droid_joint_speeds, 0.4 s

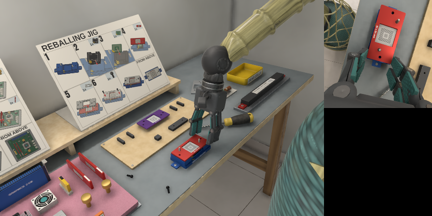R joints 138 42 42 133 117 47 -30, 522 -102 40, -3 25 -97, 99 12 1, 56. Torso joints 464. Camera 32 380 570, 70 -48 -53, -60 -79 -9

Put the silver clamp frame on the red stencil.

[0.01, 0.01, 0.00, -0.01, 0.01, 0.01, -0.01, 0.41, 0.000]
